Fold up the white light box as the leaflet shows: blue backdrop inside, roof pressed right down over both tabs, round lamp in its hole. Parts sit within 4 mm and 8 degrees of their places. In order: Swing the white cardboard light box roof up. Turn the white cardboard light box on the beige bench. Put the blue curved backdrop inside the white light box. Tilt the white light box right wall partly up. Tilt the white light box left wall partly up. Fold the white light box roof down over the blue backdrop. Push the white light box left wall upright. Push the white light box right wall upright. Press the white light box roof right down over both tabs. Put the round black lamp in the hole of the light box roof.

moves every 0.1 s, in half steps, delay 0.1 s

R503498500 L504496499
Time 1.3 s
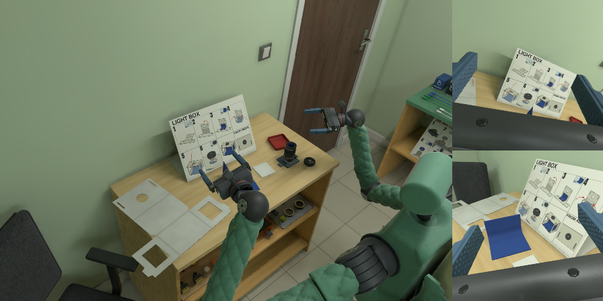C541 R601751591401507493492481598110e710860592 L501707472453507588584473547110e502814372

Re517492509
R503496498e550474524
Re573462534
Re577456536
Re577452536
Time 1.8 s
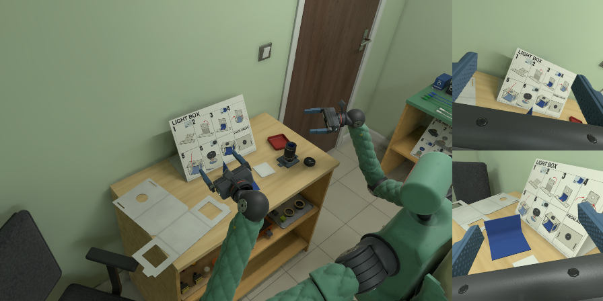C541 R601751591401507493492481598110e723853598 L502707472453507588584473547110e502814372

Re574448533
Re572446530
Re567444526
Re564440526
Re561438523
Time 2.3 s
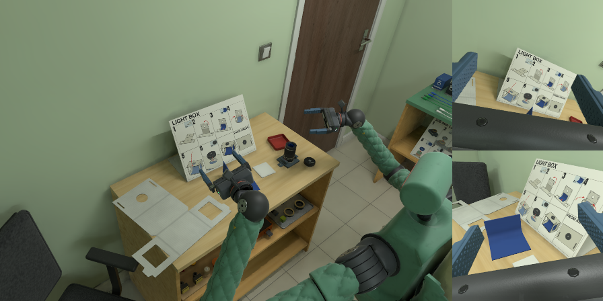C541 R601751591401507493492481598110e741838606 L501707472453507588584473547110e502814372

Re560436521
Re556436519
Re551438516
Re547436514
Re543436512
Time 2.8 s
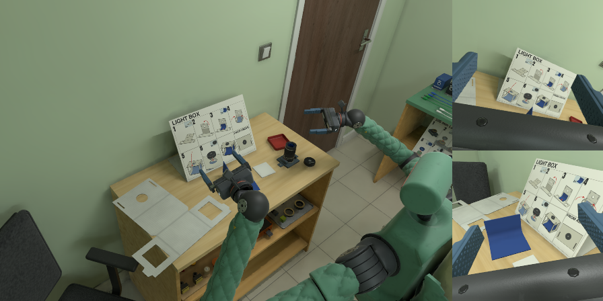C541 R601751591400507493492481598110e756820611 L501707472453507588584473547110e502814373

Re539440510
Re536438510
Re535438508
Re531438506
Re527440505
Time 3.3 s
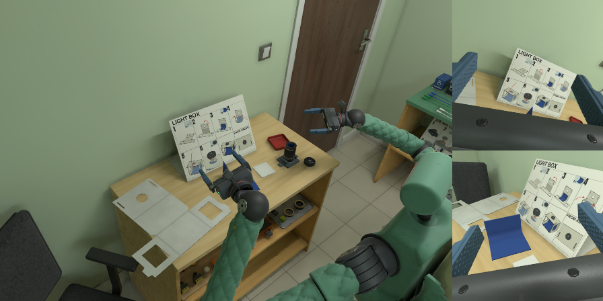C541 R601751591401507493492481598110e766804613 L501707472453507588584473547110e502814372

Re525444503
Re522444503
Re517450502
Re514452502
Re516450500
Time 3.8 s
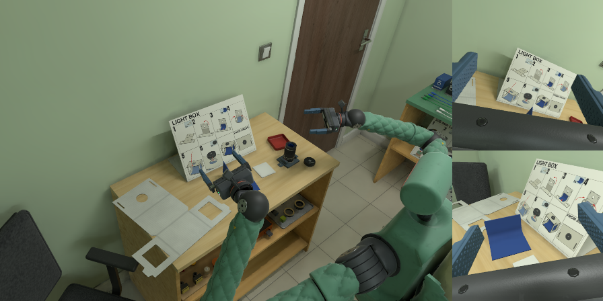C541 R601751591401507493492481598110e773789613 L501707472453507588584473547110e502814372

Re517448499
Re514450499
Re510464500
hold
hold
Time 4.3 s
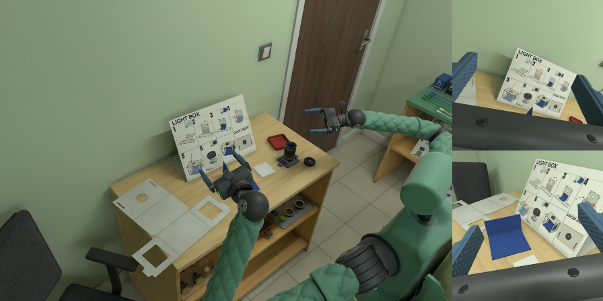C541 R601751591401507493492481598110e776779612 L501707472453507588584473547110e502814373

hold
R503498500 B500501500
B498506500
B496513499
B493522499
B490531499
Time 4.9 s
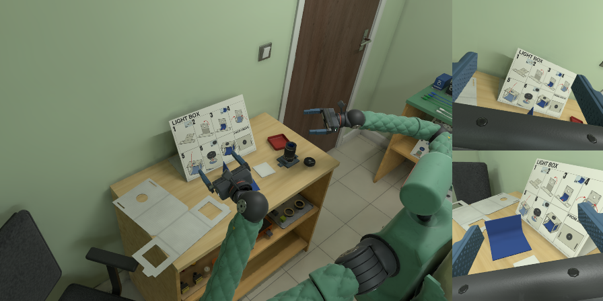C541 R599751588400507493492481598110e773779608 L499707469453507588584473547110e499814369

L497500492 B488538499
B486545498
B484552498
B482557498
B480562498
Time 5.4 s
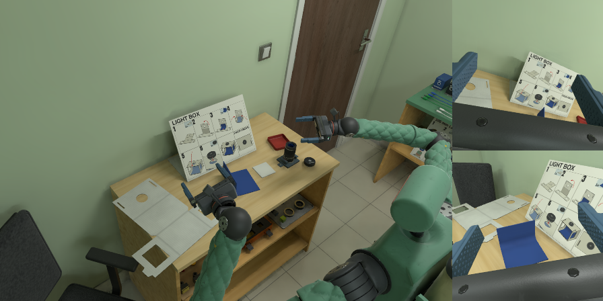C541 R583751568400507494492481598110e759779587 L483707449454507588584473546110e482814350

B480563498
B479566497
B479565497
B480566498
B481563498
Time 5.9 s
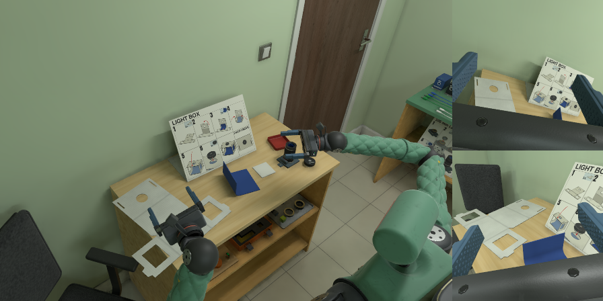C541 R565751543400507495493481598110e738779559 L463707426455507589585473546110e460814324

B482558498
B483553498
B485548499
B487541499
B489534499
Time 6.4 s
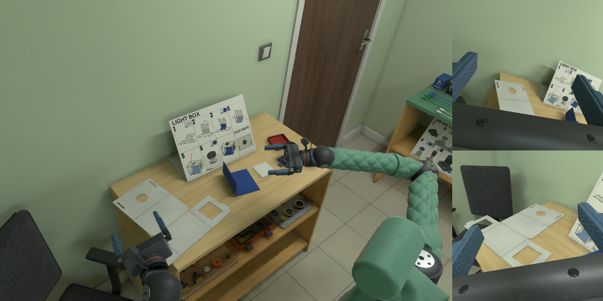C541 R546751519400507495494481598110e722779536 L444707402455507589585473545110e442814303

B492524499
B495517499
hold
hold
hold
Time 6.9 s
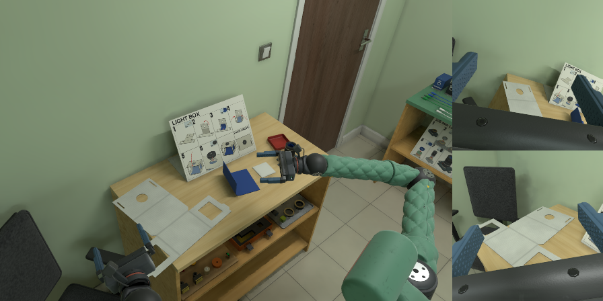C541 R541751514400507495494481598110e718779530 L439707397455507589585473545110e437814297

hold
hold
hold
hold
hold
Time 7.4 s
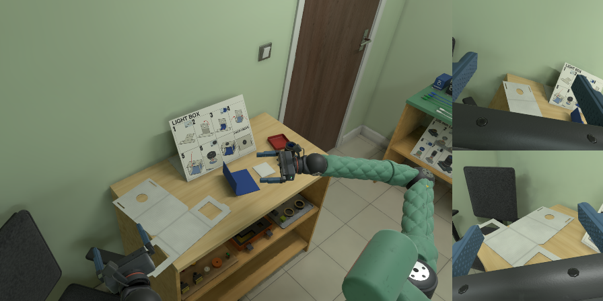C541 R541751514400507495494481598110e717779530 L439707397455507589585472545110e437814298

R491504502499502498500 L503498513501496502500
R478510505497506497500 L500502531504492502493
R461520509495508494500 L496508555506484501500
R451528512495512491500 L496510573508480501486
R440534516494514489500 L495514585511478504500e492438481
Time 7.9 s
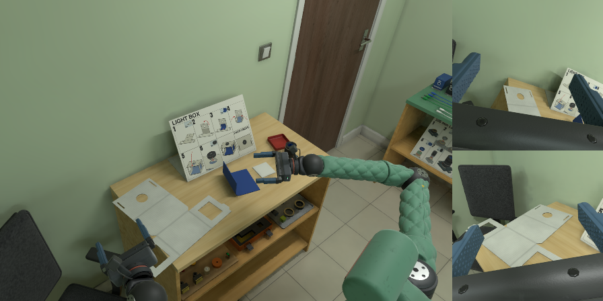C541 R534755516401512501499484599110e708783534 L438709408447504584580471552096e436808295

R434536518493516488496 L493518589511478504492e489426486
R434538518493516488500 L494522583511478504500e485430497
R440534516494514489500 L493524573509482505500e482460525
R443532513494514489500 L494526568509484505489e477506566
R438534516493516488500 L490532573511486507500e477548597
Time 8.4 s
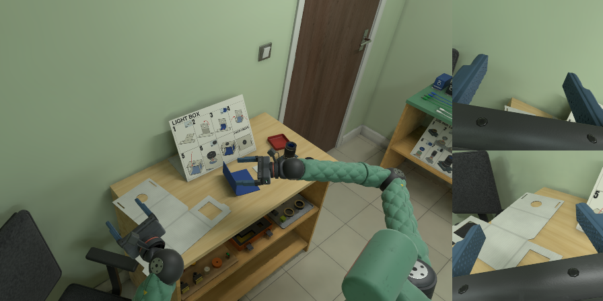C541 R518764520403521511509490599106e688789539 L435715427433495574572469562079e432796298

R426542520491518486500 L487546584512488508488e484578612
R416548521491518486497 L481564586513490513500
R414548522491520486500e394514507 L479574578511496514486
R417546519490520485500 L476582559508504516500e519560495
R419544518490520485500 L475588544505510519500e524542454
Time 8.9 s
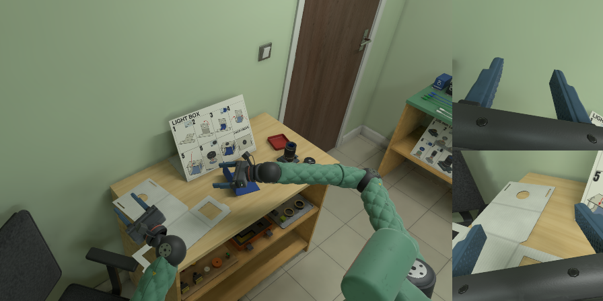C541 R495778526410536525525496597103e662792542 L429733449429481568570469564051e432814314

R422542518491520486500 L473588527504516520487e525506417
R420546520491520486500 L474596522499522521500e520460392
R421546521491518486497 L473592512495526519489e515418386
R423546520491518486500 L477584504493528519500e513404400
R424544521491518486500 L480578501491528518491e514422426
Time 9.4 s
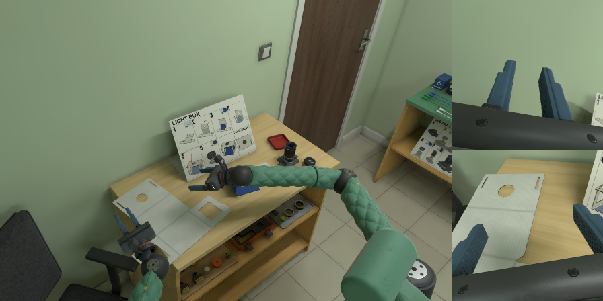C541 R476789531419548535539500592100e637794539 L422755454446470579584482551027e437801288

R424542519491518486500 L480572498490528516500e513444450
R423546520491520486500 L480570498487528516491
R420546520490520485500 L482568497484528516500
R422544518490518485497 L484566500483528514492
R429540518491518486500 L486560502485526513500
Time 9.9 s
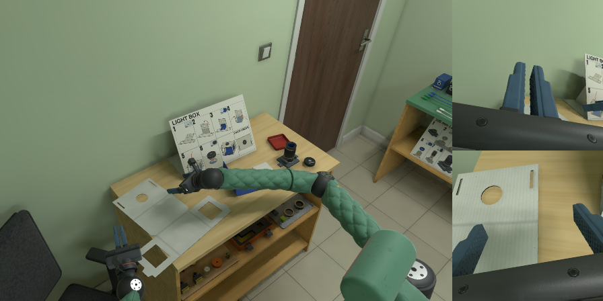C541 R454802537433561542554501584100e611793532 L417775454471473592596499530000e440792278

R437536516494516489500 L486556502483524511500
R446528514495514491500 L485554504482524510500
R456522510495510491500 L486554512481526511500
R468516508496508493500 L488554520478526511500
R481510505497506497500 L489552527476526509500
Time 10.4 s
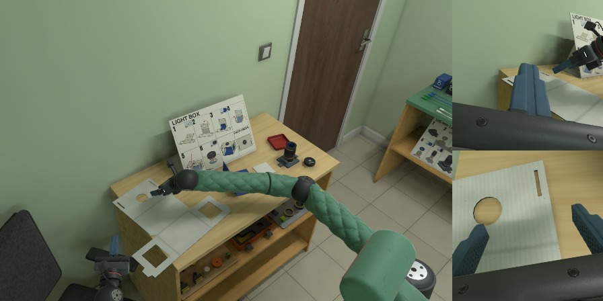C541 R438812540446570546565500576097e593792524 L412793458498490599599513504000e448828285

R493502504 L490542535475522508500
R500498500 L490544542472522507500
L490536547471520506500e469494572
L491536555468518503500e472508591
L490530566467516501500e473518608
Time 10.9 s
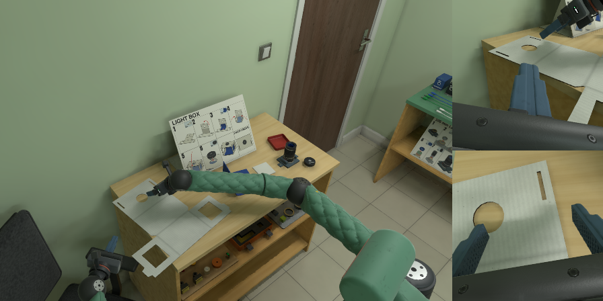C541 R437813541446571546566500576097e592792523 L408804469517514598597516481000e442829301

L492526575466514500500e478528627
L495518582466510497500e483530642
L496514586466506497500e483510639
L498508582469504497500
L499502574473502496500
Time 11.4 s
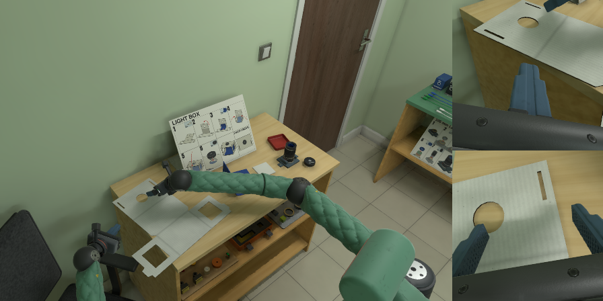C541 R437813541446571546566500576097e592792523 L406810491526541587595506469000e436831333

L499500558479502497500
L500498541485500497500
L501496520
L502494506
hold
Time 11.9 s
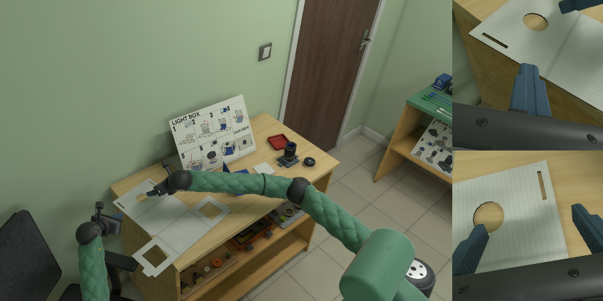C541 R437813541446570546566500576097e592792523 L406811500528550582595500468000e434827345

hold
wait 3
R503492497 L503494497
hold
hold
hold
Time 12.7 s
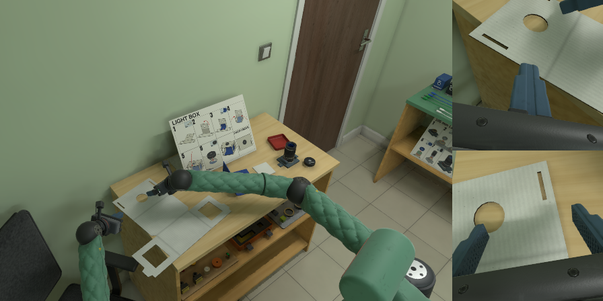C541 R437812541446570546566500576097e592792523 L406810500528550582595500468000e434827345

R492510509
R483522520
R478530524
R477528522500502500500
R478524518
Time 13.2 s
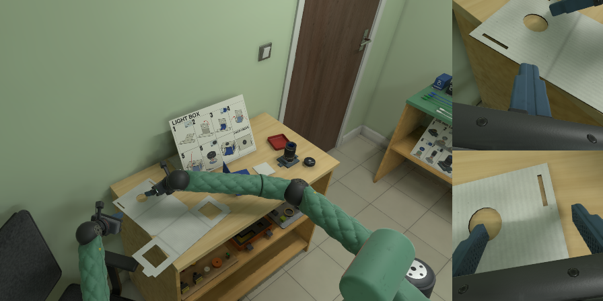C541 R432818545447571546566500575097e588794520 L406811500528550582595500468000e434827345

R484518516
R492516509
R498510501
R503504500
hold
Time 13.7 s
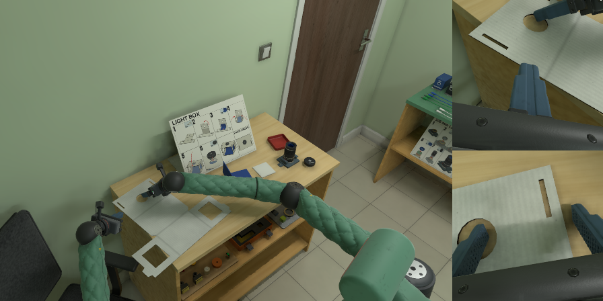C541 R430822547447570547566500575097e586795518 L406810500528550582595500468000e434827345

hold
R504502499500500500493
hold
R502502499499500498493
R503502500499500498493
